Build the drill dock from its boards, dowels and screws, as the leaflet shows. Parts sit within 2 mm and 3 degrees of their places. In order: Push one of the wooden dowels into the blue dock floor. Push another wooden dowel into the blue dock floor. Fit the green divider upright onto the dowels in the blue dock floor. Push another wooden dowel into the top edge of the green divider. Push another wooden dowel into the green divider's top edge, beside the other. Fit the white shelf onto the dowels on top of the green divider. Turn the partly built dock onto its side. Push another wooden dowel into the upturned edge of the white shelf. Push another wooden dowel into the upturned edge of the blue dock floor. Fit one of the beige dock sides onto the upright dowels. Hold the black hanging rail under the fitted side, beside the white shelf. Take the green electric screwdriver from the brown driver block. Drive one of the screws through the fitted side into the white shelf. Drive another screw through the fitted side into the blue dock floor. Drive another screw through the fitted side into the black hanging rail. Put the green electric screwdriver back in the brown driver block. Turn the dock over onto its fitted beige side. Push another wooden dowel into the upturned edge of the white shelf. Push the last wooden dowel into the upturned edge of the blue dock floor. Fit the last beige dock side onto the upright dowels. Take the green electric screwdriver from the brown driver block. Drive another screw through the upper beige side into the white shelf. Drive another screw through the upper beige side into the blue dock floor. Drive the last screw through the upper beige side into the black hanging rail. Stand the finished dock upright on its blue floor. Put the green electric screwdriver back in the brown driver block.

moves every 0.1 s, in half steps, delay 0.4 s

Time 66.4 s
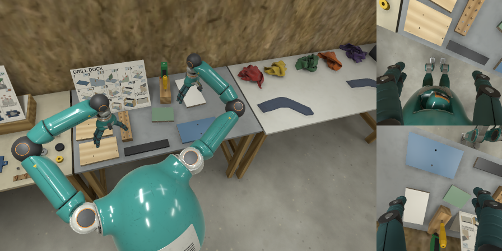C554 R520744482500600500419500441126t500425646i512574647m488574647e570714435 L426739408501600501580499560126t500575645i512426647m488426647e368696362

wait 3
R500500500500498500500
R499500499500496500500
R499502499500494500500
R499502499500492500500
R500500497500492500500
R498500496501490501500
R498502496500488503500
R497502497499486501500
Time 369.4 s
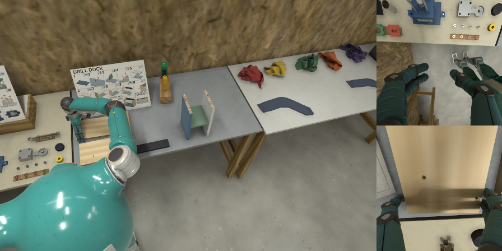C554 R359804459499600502525502403126t500417641i512586639m488585640e428726434 L284731355500600500596500528042t500530646i512471647m488471647e273686283

Rt500502501
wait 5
Rt500499499
Rt500508502i500489505m500491504
Rt500527506i500476509m500477508
Rt500547505i500462510m500462510
Rt500551503i500460509m500459509
hold
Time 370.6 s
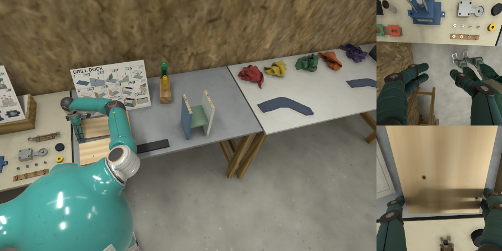C554 R359803459499600502525502403126t500424645i512587639m488585640e428726434 L284731355500600500596500528042t500530646i512471647m488471647e273686283

hold
Rt500550502
hold
hold
R501494501496500504500 Lt500496499i500502500m500502500
R504482501495500512500 Lt500486496i500510498m500510498
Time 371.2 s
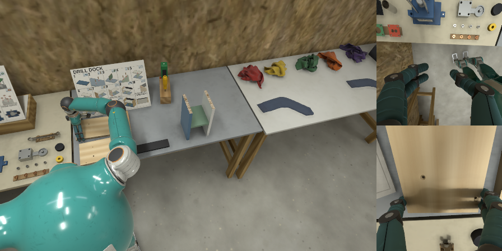C554 R359803459499600503525503403126t500429647i512581642m488580642e429725434 L284731355500600500596500528042t500530646i512471647m488471647e273686283

R507468501494500519500 Lt500495498i500504499m500504499
R511456502492500527500 Lt500486496i500512497m500512497
R516448503489500533500 Lt500506502i500497501m500497501
R522442506489500536500
R526442507489500539500
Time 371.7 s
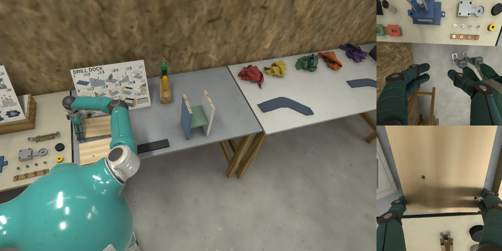C554 R359801459493600501525503403126t500429647i512580642m488580642e432725436 L284731356500600500596500528029t500522644i512476646m488476646e273686283

R530444508488498540500
R536448508487498539500
R539450511487500539500
R542454510489500539500
R544458510489500539500
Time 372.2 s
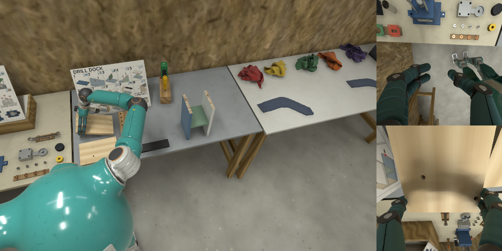C554 R364786460461592493524503403126t500429647i512580642m488580642e454722438 L284731355500600500596500528034t500526645i512475646m488475646e273686283

R547462513488500540500
R550464513488500540500
R553468515488500537500
R555472514488500537500
R555476514489500539500
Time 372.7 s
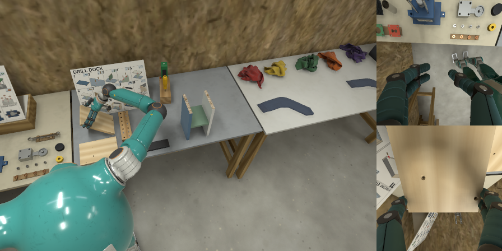C554 R375772463430570484524502403126t500429647i512580642m488580642e478725433 L284731355500600500596500528035t500526645i512475646m488474646e273686283

R556478515489500539500 L501500501
R558480517488498540500 L510500507500498500500
R559480515489498539500 L523500513500496500500
R554476511491500537500 L539498522500494500500
R548468503496498534500 L554498532500492500500
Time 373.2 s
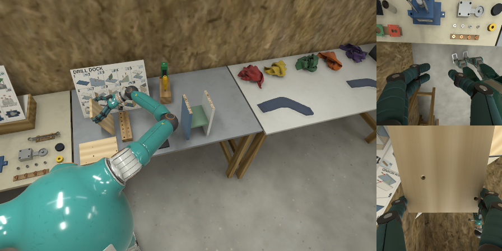C554 R389764466410538479523501403126t500429647i512580642m488580642e492734425 L284731356500600500596500528035t500526645i512475646m488474646e273686283

R533458484506492527500 L567498539500488500500
R518444465517488520500 L578498545500486500500
R507436447526486516500 L583498548500486500500
R504436436532484512500 L583496548500486500500e509492589
R501440433535484512500 L582496549500486500500e515488588
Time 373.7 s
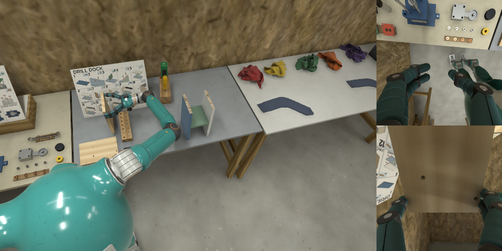C554 R404756469403504476524503403126t500429647i512580642m488580642e496745418 L294731362500600500594500533035t500526645i512475646m488474646e272687290

R501448433535484515500 L582498549500486500500
R499458435533484517500 L582500549500486500500
R499460435533484517500 L582496549501486499500
R499470435533484517500 L583496548501486499500
R501478436532482518500 L583496548500486500500
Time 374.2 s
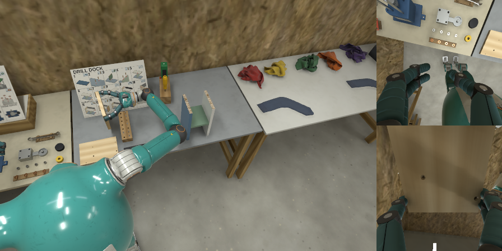C554 R406739453407499463535533412126t500429647i512580642m488580642e503742414 L317730375500600500589500546035t500526645i512475646m488474646e273686313

R501486439532482521500 L582496549500484500500
R500494441532484521500 L582496549501486499500e556482572
R501502439532484521500 L583498548501486499500
R501510439531484522500 L583496548501486501500
R501520442530484524500 L584496551501486501500
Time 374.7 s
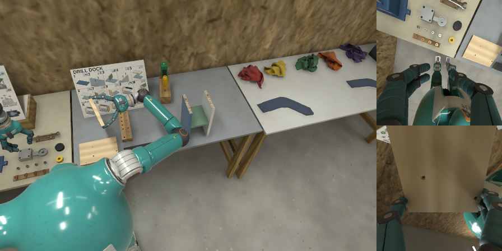C554 R406731435414499449539564434126t500429647i512580642m488580642e506743410 L340729388500600499582501557035t500526645i512475646m488474646e283684338

R500528446528484525500 L584498551501486499500
R500536446528486525500 L583498548501486499500
R499546448528486525500 L582496546503486500500
R502556450527484527500 L578498545503486500500
R500566455527484527500 L570502541500488500500
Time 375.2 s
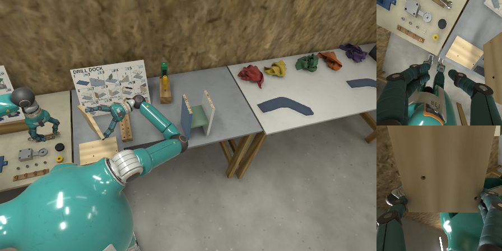C554 R406734418422499437530587461126t500429647i512580642m488580642e505751406 L363728402500600499573501568035t500526645i512475646m488474646e301680357

R498568463524486524500 L550514528500492500500
R500564473520488523500 L526526516
R499552480515492516500i500460509m500459509 L510530507501498499500
R499536486511494512500 L503530503
R501518493 L500520500
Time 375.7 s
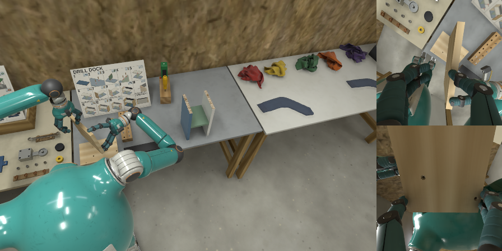C554 R406749405432498426510599488126t500429647i512580642m488580642e500764398 L384728414500600499564501577035t500526645i512475646m488474646e323678369

R499506499503500503500
R500500500
hold
hold
hold
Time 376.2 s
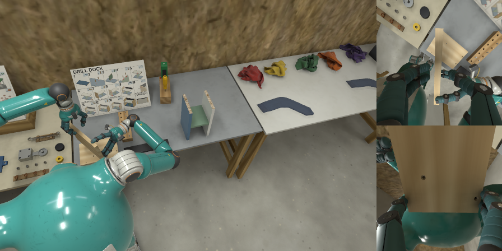C554 R406760401437498422499600498126t500429647i512580642m488580642e496771394 L386735415500600500563500578035t500526645i512475646m488474646e326682371

L497514497501500499500
R500498500 L496528496503500497500
L496544496503500497500
L500554497503500497500
L500558500
L500558500
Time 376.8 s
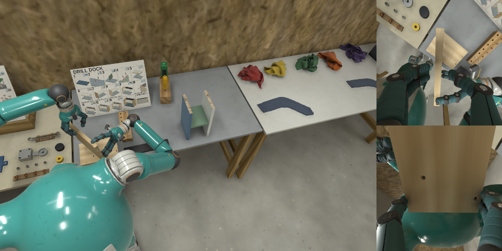C554 R406760401437498423499600498126t500429647i512580642m488580642e496771394 L386737415501600500563499578035t500526645i512475646m488474646e325682371

L503556500
L503554500
L503544500
L500532500
L500518500
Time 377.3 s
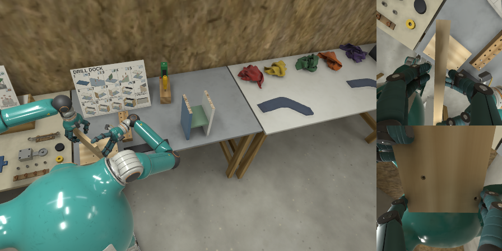C554 R406760401437498423499600498126t500429647i512580642m488580642e496770394 L386752415502600502563497578035t500526645i512475646m488474646e322690372

hold
hold
hold
Lt500496500i500504500m500505500
hold
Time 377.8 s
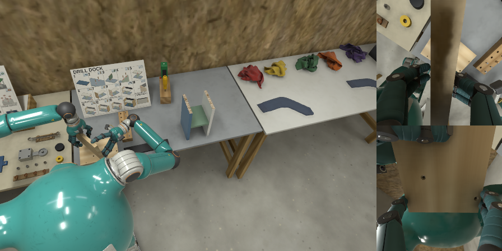C554 R406760401437498423499600498126t500429647i512580642m488580642e496770394 L386761415502600502563497578035t500526645i512475646m488474646e322696373

Lt500496500i500505500m500505500
Lt500496500i500504500m500505500
Lt500496500i500504500m500505500
Lt500496500i500504500m500505500
Lt500496500i500504500m500505500
Lt500496500i500504500m500505500
Rt500549502m500458509 Lt500496500i500504500m500505500
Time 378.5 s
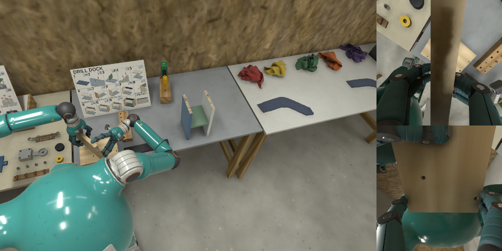C554 R406760401437498423499600498126t500429647i512580642m488580642e496770394 L386761415502600502563497578024t500521645i512480646m488480647e322696373

Lt500496500i500504500m500505500
Lt500501500i500505500m500500499
Lt500492497i500505498m500507497
Lt500475487i500518492m500520491
Lt500461474i500528484m500531484
Lt500458469i500532480m500534480
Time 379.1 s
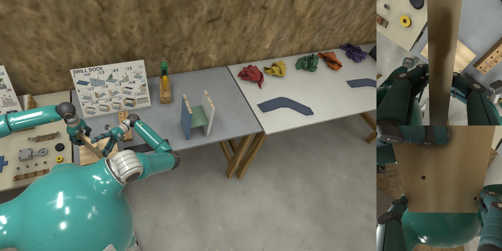C554 R406760401437498423500600498126t500429647i512580642m488580642e496771394 L386761415502600502563497578013t500517646i512486647m488486647e322696373

hold
Lt500460471i500532481
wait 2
R500500500t500525505i500481507m500479507
Rt500501500i500500501m500500501
Rt500499500i500502499m500502499
Rt500484496i500510494m500512494 Lt500462473i500533480m500536479
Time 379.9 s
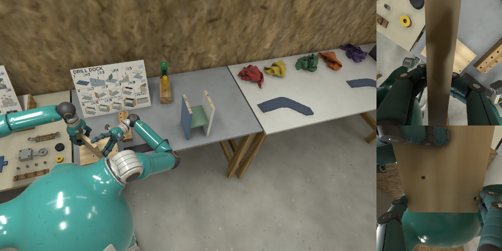C554 R406760401437498423499600498126t500429647i512580642m488580642e496770394 L386761415502600502563497578009t500514644i512488646m488488646e322696373

Rt500489497i500507495m500508495 L500498500500498500500
R500500500t500485493i500511493m500511493 L500498500
Rt500483490i500513493m500512493
Ri500508495m500509495
Ri500501499m500502498
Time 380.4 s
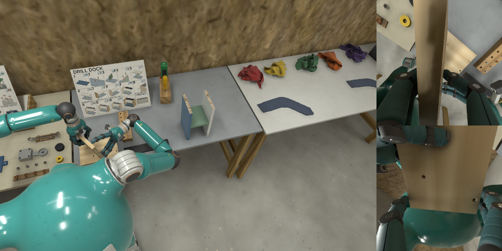C554 R406760401437498423499600498126t500428647i512582641m488582641e496771394 L386761415502600502563497577009t500513644i512487646m488487646e322696373

Ri500496502m500497501
Rt500499499i500496503m500496503
hold
R501500501
hold
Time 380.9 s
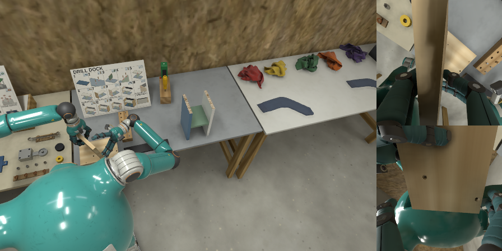C554 R406760401437498423499600499126t500411637i512592635m488592635e496771394 L386761415502600502563497578009t500513644i512487646m488487647e322696373

R506500508
R515500519
R524500530
R527500535
R523500528
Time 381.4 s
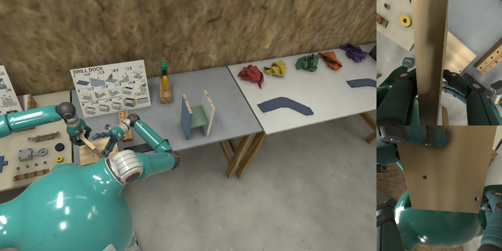C554 R407760401437498423499600498126t500410636i512589637m488589637e496771394 L386761415502600502563497578009t500513644i512487646m488487647e322696373

R512500513
hold
hold
R508494515503500497500t500505503i500495503m500494504 Li500534479m500536477
R516484533505502491500t500512508i500487508m500486509 L500494500501500499500
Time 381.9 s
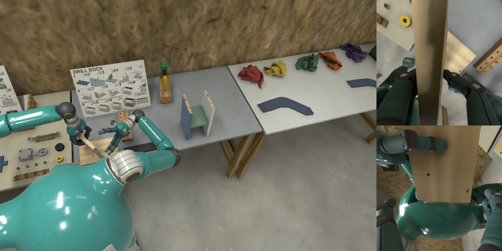C554 R412760409437498423499600498126t500410636i512589637m488589637e497768396 L386761415502600502563497578009t500513644i512487646m488487647e322696373

R514462545512506481500t500512508m500486509 L500474500508496497500
R508440551520510472500t500511507i500489507m500486506 L500452500517490496500
R510428552524512468500t500510503i500489503m500485502 L499426501528486496500
R517426550522512466500t500509502i500489502m500487501 L500412503535484494500
R523426550522512466500t500507500i500488501m500489500 L500408506538482491500
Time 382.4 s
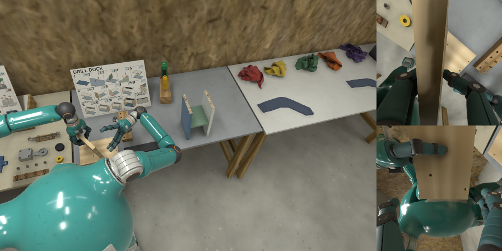C554 R415757414436503423504600501126t500417641i512582642m488582643e498766399 L386760415503600503562496578009t500513644i512487646m488487646e322696373

R528428549522512466500i500489500m500496500 L500414508538480491500t500463474e480442469
R531430549522512466500t500506500i500496500m500496500 L501418514536482492500
R535434545522512466500t500509500i500496500 L501422517538482494500
R538442542522512466500t500504501i500497500m500495500 L501428520539480492500
R540446539524512468500t500519503i500482501m500482501e508408509 L503430521539482492500
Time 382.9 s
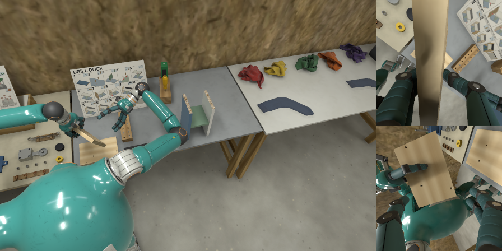C554 R419739428435539435535591520114t500431646i512565647m488561647e504743412 L386739417506594533549468581009t500513644i512487646m488487646e315683367

R543452536524512468500t500502500i500499500m500500499e513400498 L503434527538482494500
R546458533522512466500t500514500i500490501m500491501e512398489 L503440530536482492500
R547464531524512465500t500493497i500508499m500509499e508410485 L505446534538482491500
R550472528524512465500t500494498e505424483 L504450538539482492500
R552480525522512466500e506442481 L504456541539480492500
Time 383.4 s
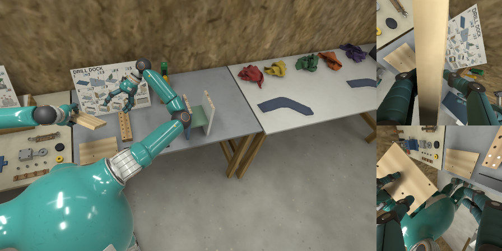C554 R430723440446571454565570531089t500445648i512552647m488550648e506718418 L386718423503576565533437571009t500513644i512487646m488487646e313671361

R554488524522512466500e508456483 L504460547539480492500
R555498522522512466500e508466483 L506470554539482492500
R555498520524510468500e510464477 L505468558541482493500
R550506516521510468500 L506480562539482492500
R545514513517508472500 L505494569536482492500
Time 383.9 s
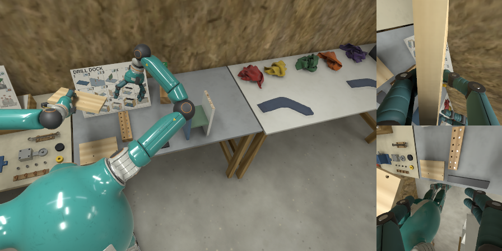C554 R444716448469592476586537534100t500441646i512558647m488558647e509695414 L387704434494548588516414548009t500513644i512487646m488487646e319667361

R533508511515506481500 L507498568535482494500
R523506507509504487500 L505508561531484495500e557524524
R513502504504502493500 L504510549522490496500e553506513
L502506534517494496500e544496505
L501502517510496498500t500463475i500534478m500537477e526496501
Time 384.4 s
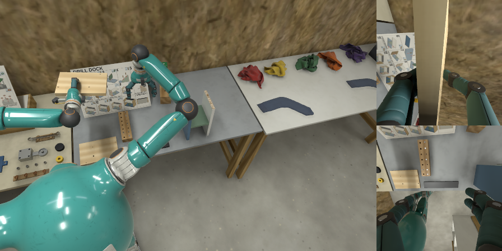C554 R458717454496600496595505529101t500440645i512558647m488558647e511687409 L388698451480515597504401516009t500513644i512487646m488487646e330672369

hold
hold
hold
L499500499
hold
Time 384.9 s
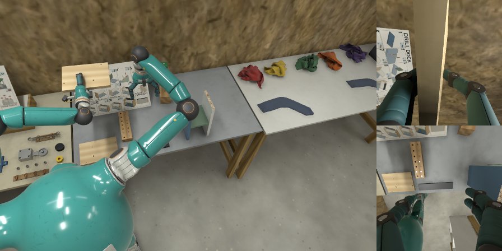C554 R461718455500600499596500528101t500440645i512558647m488558647e511686407 L389700461472499596500400499009t500513644i512487646m488487646e343675372

hold
B499498500
B497495500
B496492500
B494489500
B493486500
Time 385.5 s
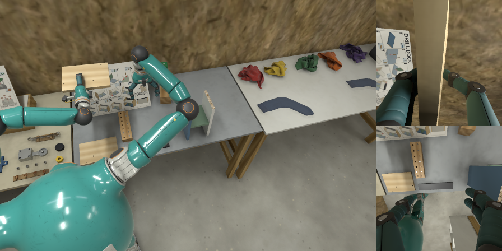C554 R461718455500600499596500528101t500440645i512558647m488558647e511686407 L389700461472500596500400500009t500513644i512487646m488487646e342675372

B492484501
B491482501
B489480501
Lt500464476i500535478m500537476 B488477500
B487475500
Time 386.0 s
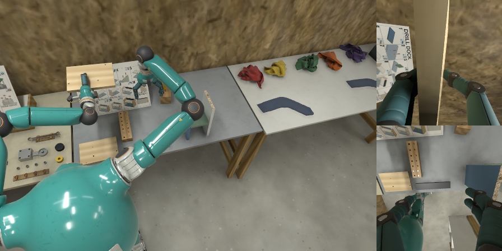C554 R467718455500600499596500528101t500440645i512558647m488558647e517686408 L395700461472500596500400500009t500513644i512487646m488487646e348675373

B486473500
B485471501
B484469501
B483467501
B482466501
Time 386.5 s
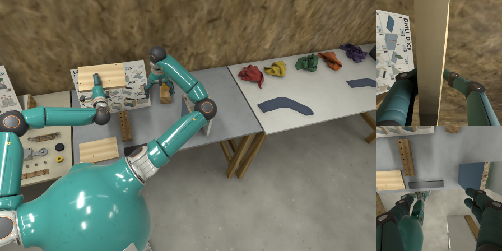C554 R480718456500600499596500528101t500440645i512558647m488558647e530686409 L409700462472500596500400500009t500513644i512487646m488487646e361675373

B481465501
B481464501
B481463501
B480462501
B479461500
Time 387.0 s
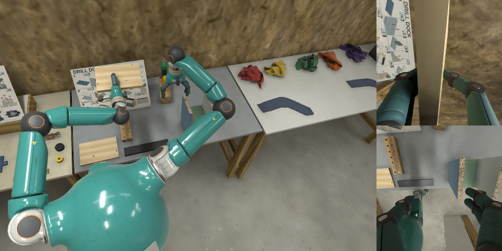C554 R500718457500600499596500529101t500440645i512558647m488558647e549686410 L428700463472500596500400500009t500513644i512487646m488487646e380675374

B479460500
B479460501
B480460501
B480461501
B480461501
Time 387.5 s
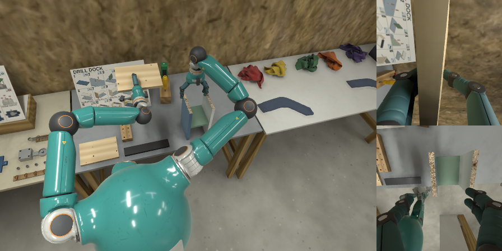C554 R523718459500600499596500529101t500440645i512558647m488558647e572686412 L451700465472500596500400500009t500513644i512487646m488487646e403675375

B479461501
B480462501
B481463501
B481464501
B482465501
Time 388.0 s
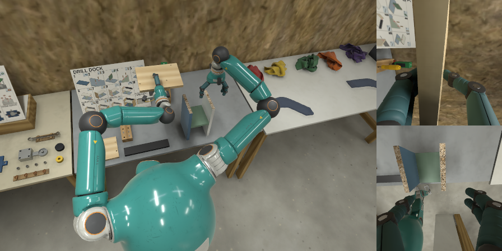C554 R547718461500600499596500529101t500440645i512558647m488558647e596686414 L475700466471500596500400500009t500513644i512487646m488487646e428675377

B482467501
Lt500464478i500535477 B483468501
R499500499 B484470500
B485471500
B486473501
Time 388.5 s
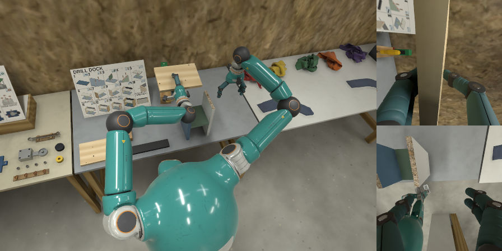C554 R569718463500600499595500530101t500440645i512558647m488558647e619686416 L497700468471500596500400500009t500513644i512487646m488487646e450675378

B487476501
B489478500
B490480500
B491482501
B492485501
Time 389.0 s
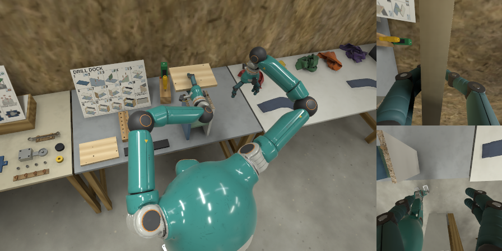C554 R587718464500600499595500530101t500440645i512558647m488558647e637686418 L515700469471500596500400500009t500513644i512488646m488487646e469675380

B493487500
B495490500
B496493500
B497496500
hold
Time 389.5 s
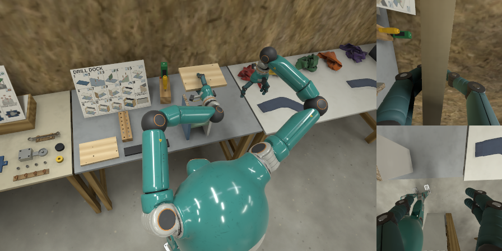C554 R598718465500600499595500530101t500440645i512558647m488558647e649686419 L526700470470500596500400500009t500514644i512488646m488487646e480675380

hold
hold
hold
hold
hold
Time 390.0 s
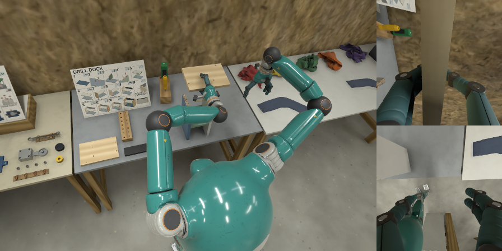C554 R601718465500600499595500530101t500440645i512558647m488558647e653686419 L529700470470500596500400500009t500514644i512488646m488487646e484675381

hold
hold
R487510515497500503500 L504526498e516496501
R472520531495500506500e475534540 L508554497e534494501
R456530549491500510500e460534553 L513582498e550502504
R448528558491500510500e449526554 L514598496499502499500e563510505
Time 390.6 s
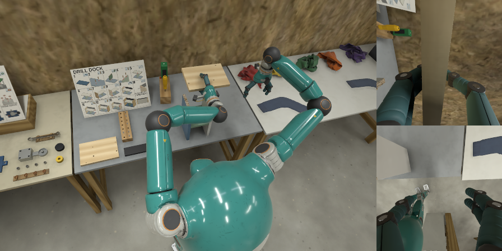C554 R601718465500600499595500530101t500440645i512558647m488558647e652686419 L529700470470500596500400500009t500514644i512488646m488487646e484675381

R450518565495500506500e441516554 L511598497e557522508
R460500566500500500500e437500546 L507582495e549528509
R475486564505500494500e444486536 L503566497e539526508
R490472559511502491500e454474521 L501542499e524518503
R498472544512504492500e468474512 L501520499
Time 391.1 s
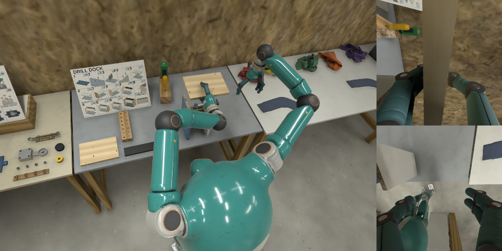C554 R592723475494600493595508530101t500440645i512558647m488558647e644693430 L532717469471500596500400500009t500514644i512488646m488488646e494676381

R502478528511502494500e483480504
R502492515507502495500e490486502
Re497494500 L500500500
hold
hold
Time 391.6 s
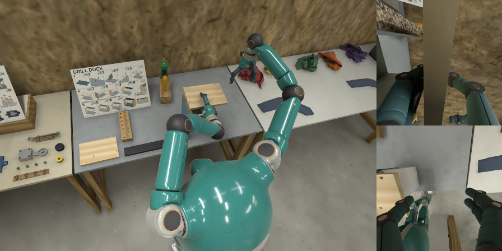C554 R586719491498600497596503529101t500440645i512558647m488558647e630690438 L533732469472500596500400500009t500514644i512488646m488488646e503681383

hold
hold
hold
hold
L499512501496498496500
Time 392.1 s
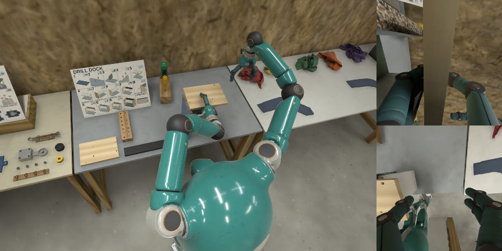C554 R586718493500600500596500528101t500440645i512558647m488558647e629688439 L533733469472500596500400501009t500514644i512488646m488488646e503682383

L500524503490496491500
L500518503
hold
hold
hold
R477500493
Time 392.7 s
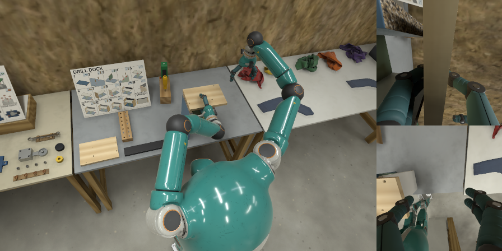C554 R586718493500600500596500528101t500440645i512558647m488558647e629688438 L533735469470505595497400504009t500514644i512488646m488488646e502683383

R452500484e482484505 L500500500
R428498478500498500500e472476507
R412496472500498500500e461484513 L500500497
R405500468e451492518 L501502499499498499500
R406496470e447480514
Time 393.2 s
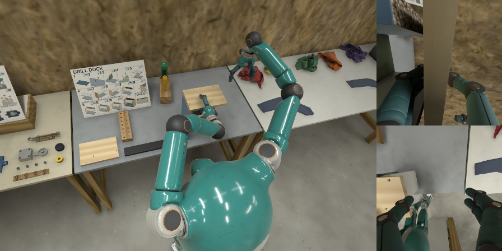C554 R583718492500600500596500528101t500440645i512558647m488558647e629688439 L533736469470506595496400505009t500514644i512488646m488488646e502683383

R406496470e444482512 L500502500
R406498470e438492515
R405498471499498501500e434496514 L500504500
R406502473e433490509 L500504500
R414502474e439482502 L500502500
